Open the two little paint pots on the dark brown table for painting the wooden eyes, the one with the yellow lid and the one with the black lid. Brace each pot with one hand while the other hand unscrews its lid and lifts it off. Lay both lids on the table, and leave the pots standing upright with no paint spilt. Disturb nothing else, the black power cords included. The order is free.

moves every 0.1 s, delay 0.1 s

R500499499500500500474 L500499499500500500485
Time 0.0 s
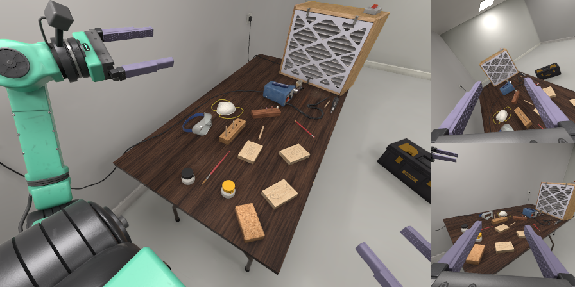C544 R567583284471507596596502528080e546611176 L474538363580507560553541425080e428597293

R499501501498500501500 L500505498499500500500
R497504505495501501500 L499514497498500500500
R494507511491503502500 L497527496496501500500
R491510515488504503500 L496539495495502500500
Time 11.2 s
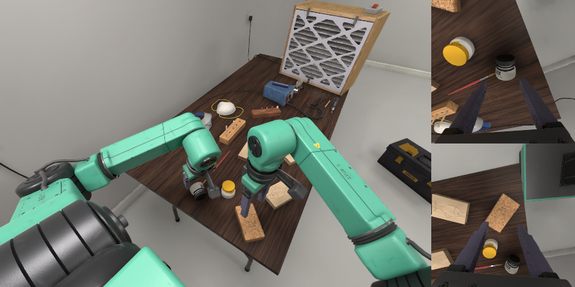C544 R526625319500600500423500436054e564577258 L487636348487593534414506450062e426584305

hold
hold
L499508498500501500500
L498517498
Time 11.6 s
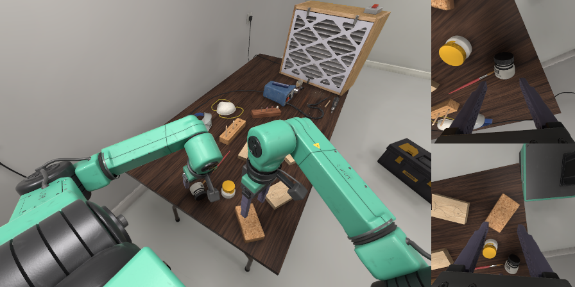C544 R526625319500600500423500436054e564577258 L487636348486592536413505451062e426584304

L498523498500501500500
L499526498
L500521498
L501514498
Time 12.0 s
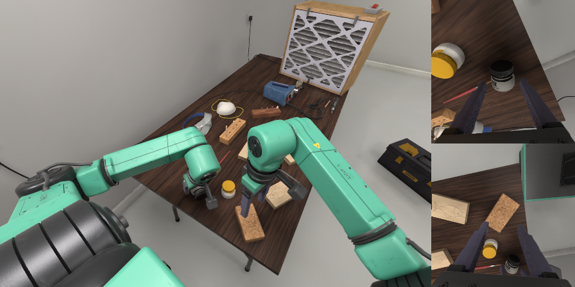C544 R526625319500600500423500436054e564577258 L486647348486592536412505452062e426586303

L500507498
L500501499
L500499499
hold
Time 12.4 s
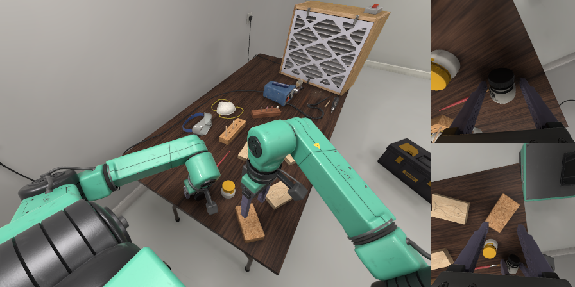C544 R526625319500600500423500436054e564577258 L486650347486592536412505452062e426587302

L500499499500500500460
L500499499500500500460
L500499499500500500460
L500499499500500500460
L500499499500500500490
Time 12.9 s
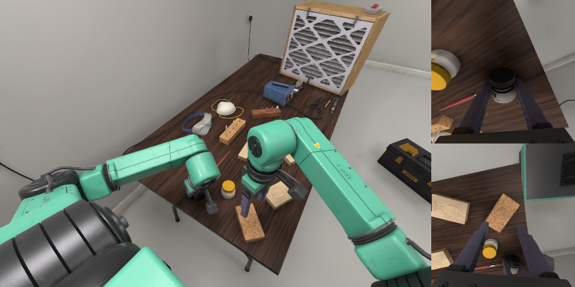C544 R526625319500600500423500436054e564577258 L486650347486592536412505452045e426587302

L500499499500500500490
L500499499500500500490
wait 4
L501496499499499498500e499501498
L501493498498497495500e496499497
L502492497496495491500e493496496
L502491497494494489500e492495494
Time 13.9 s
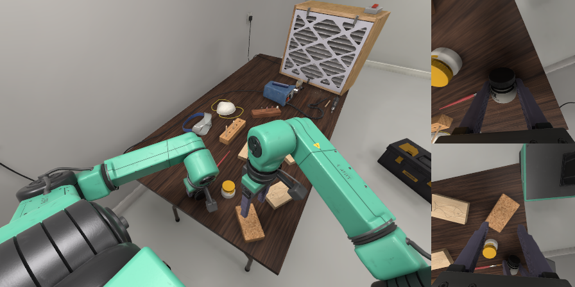C544 R526625319500600500423500436054e564577258 L486648347490594533414508449045e424586301

L503490497493493487500e491497491
L504490497493492486500e492501489
L504490496492492485500
L504490495492492485500
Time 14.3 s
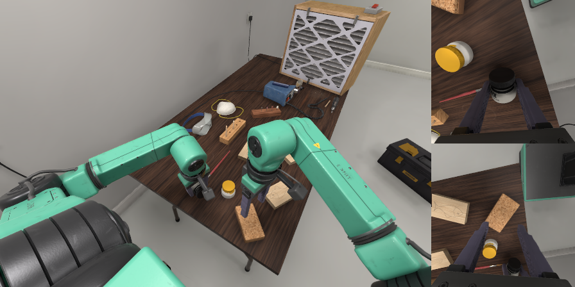C544 R526625319500600500423500436054e564577258 L488644346506597522423519439045e421586296

L505491495493492486500
L505493495492492486500
L506493495492492486500
L507493494492492486500
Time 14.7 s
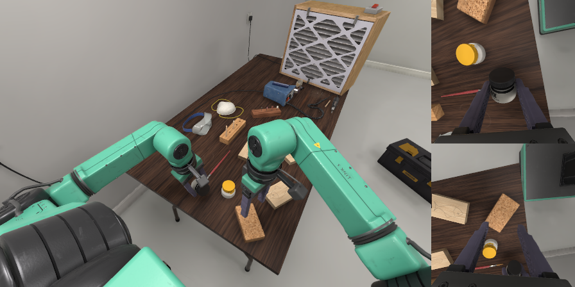C544 R526624319500600500423500436054e564577258 L490641344526596512437526427045e420590289

L507494493492492486500
L508495492492492485500
L509495492492492485500
L510496491492492486500e507515482
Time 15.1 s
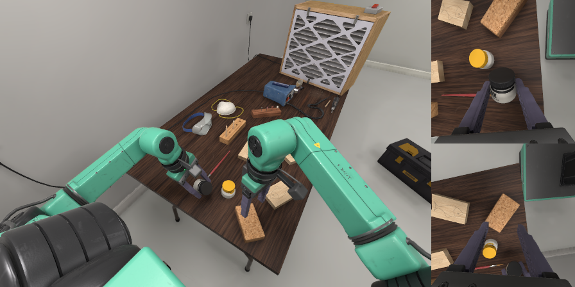C544 R526624319500600500423500436054e564577258 L493639342546589505453529417045e421595282

L511496490492492486500
L512497490492493485500
L513498490492493485500
L515498488492492486500
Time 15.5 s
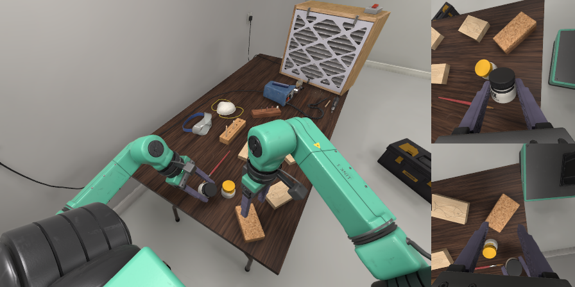C544 R526625319500600500423500436054e564577258 L498638338564577501469527409045e425601275

L518498487492492486500
L520499486492492485500
L522500485492492485500
L525500483492493486500
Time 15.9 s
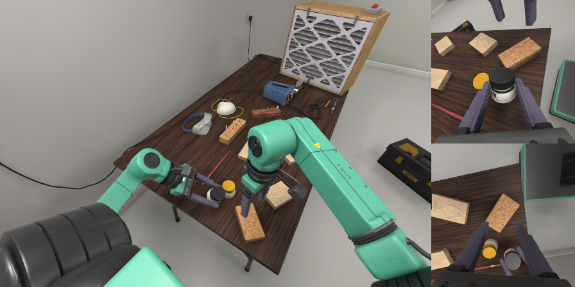C544 R526625319500600500423500436054e564577258 L506638333579561501486520403045e430606265

L529501481492493486500
L531501481492492486500
L533502480492492486500e525510474
L533502480492494487500e526508476
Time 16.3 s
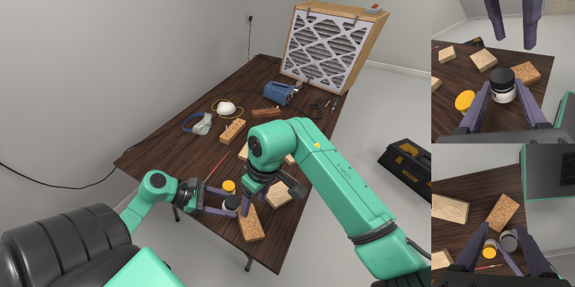C544 R526625319500600500423500436054e564577258 L519639325590543504500509400045e439610255

L527501484494495491500
L519501489496496494500
L509500494
L502499497500500499500
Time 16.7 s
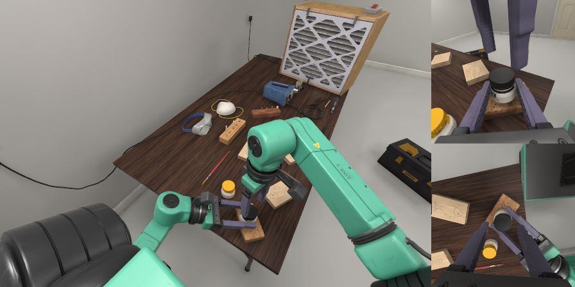C544 R526625319500600500423500436054e563577258 L530640319595531508508500400045e445611249

hold
hold
R501504499500503500500
R502509499500505500500
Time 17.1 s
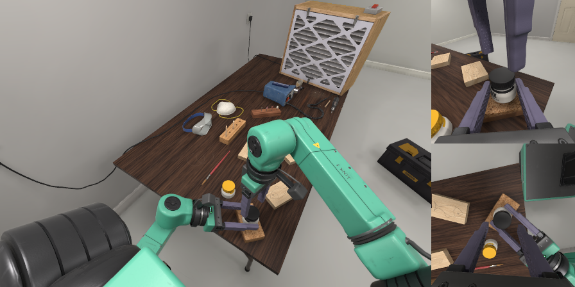C544 R526625319500600500423500436054e563577258 L530640319595531507508500400045e445611249

R502514499500504500500
R502516499501503500500
R501514499
R501510499
